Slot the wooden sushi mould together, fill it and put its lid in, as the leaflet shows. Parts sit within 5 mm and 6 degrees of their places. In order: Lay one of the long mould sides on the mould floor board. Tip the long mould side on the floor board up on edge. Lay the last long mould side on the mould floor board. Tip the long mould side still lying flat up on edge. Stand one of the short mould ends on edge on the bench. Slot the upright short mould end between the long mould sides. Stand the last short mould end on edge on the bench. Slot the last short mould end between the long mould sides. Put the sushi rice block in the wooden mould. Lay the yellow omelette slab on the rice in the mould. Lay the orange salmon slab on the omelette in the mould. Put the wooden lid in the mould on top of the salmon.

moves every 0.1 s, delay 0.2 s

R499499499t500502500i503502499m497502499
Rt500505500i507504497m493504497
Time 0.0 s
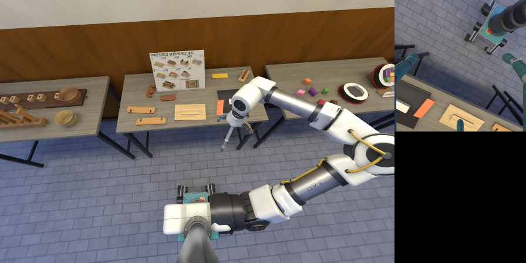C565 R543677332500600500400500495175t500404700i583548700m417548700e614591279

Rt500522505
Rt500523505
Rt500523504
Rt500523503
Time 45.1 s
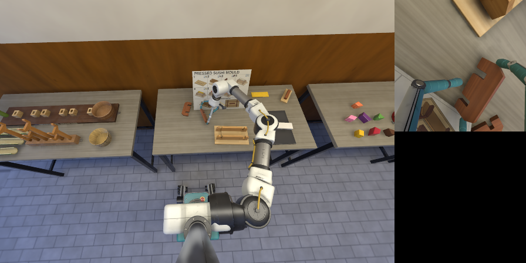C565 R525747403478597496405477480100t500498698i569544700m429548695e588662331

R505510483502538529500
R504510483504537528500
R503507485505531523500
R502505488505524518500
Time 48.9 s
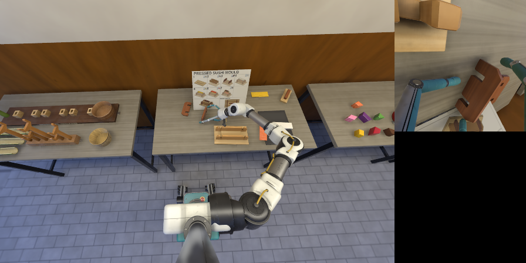C565 R521751400448583521424444532112t500493698i575550700m425550695e609670316

R491486506495497487500i503497500m500495504
Ri503498499m499497502
Rm497499501
R500498499
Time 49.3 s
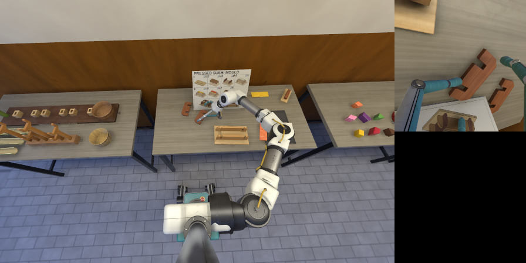C565 R519746403464593512413462531109t500498698i578547700m424546699e599663325

hold
hold
Ri492494502m510494502
Ri490493503m511493503
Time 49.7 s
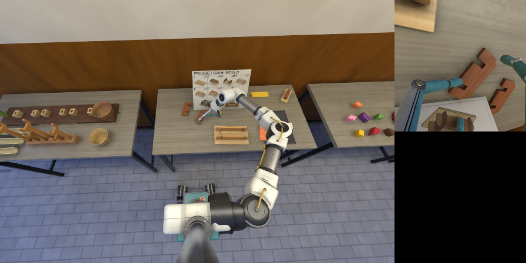C565 R519746403466593512412464532111t500498698i579547699m421546699e599663325

Ri490494502m511494502
Ri492496501m508495501
Ri494497500m506496500
Ri494497500m506496500
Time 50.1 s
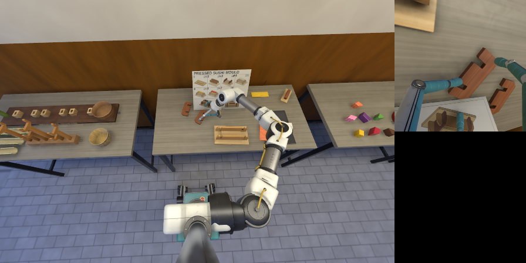C565 R519746403466593512412464532092t500498698i568539702m434538702e599663325

Ri495497499m506497499
Ri495497499m506497499
Ri495497499m505497499
Ri494496499m506497499
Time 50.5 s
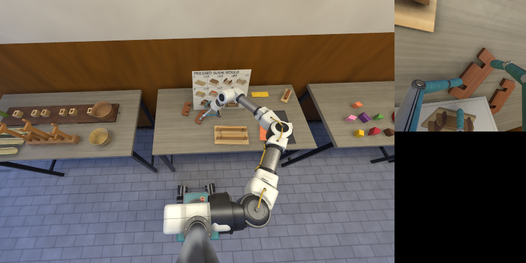C565 R519746403466593512412464532080t500498698i560535701m442533701e599663325

Ri494496499
Ri495497499
hold
hold
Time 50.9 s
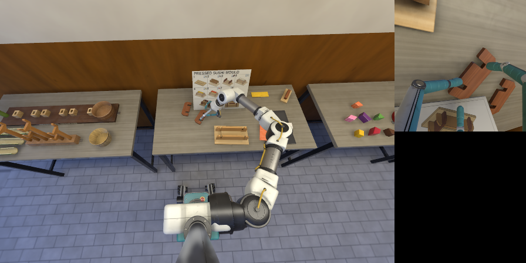C565 R519746403466593512412464532069t500498698i552530700m448531700e599663325

Rt500518492
hold
Rt500518491
Rt500517490
Rt500516489
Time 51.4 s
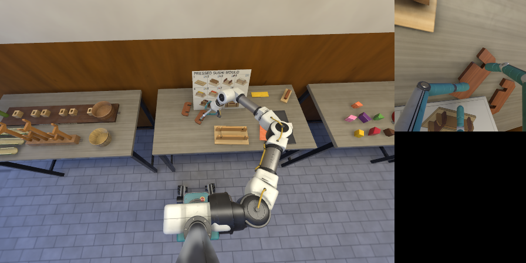C565 R519746403466593512412464532079t500517690i552530700m448531700e599663325

Rt500513490
Rt500508492
Rt500505494
hold
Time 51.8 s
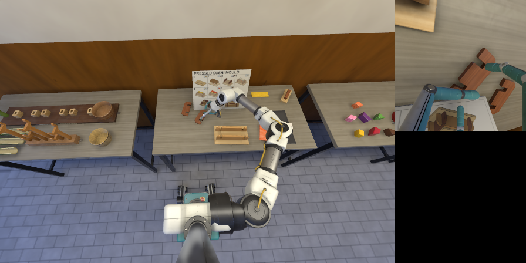C565 R519746403466593512412464532091t500534677i552530700m448531700e599663325

hold
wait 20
R499487498
R499474494e505485499
R500460484e514477493
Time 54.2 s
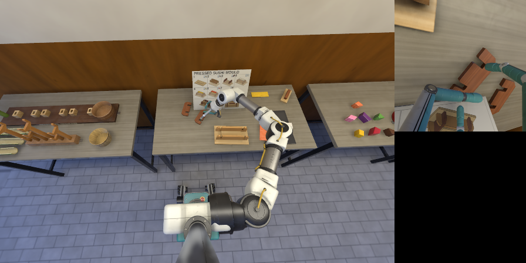C565 R519746403466593512412464532093t500537673i552530700m448531700e599663325

R501454472e521475488
R501463465
R501477465
R500490475
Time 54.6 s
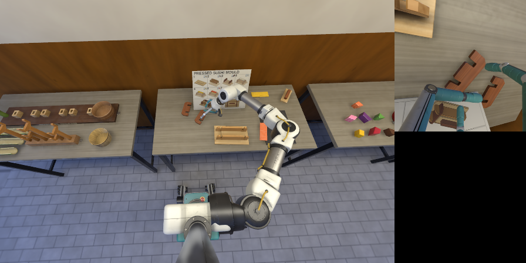C565 R520733396466593512412464532093t500537673i552530700m448531700e604655322

hold
hold
hold
hold
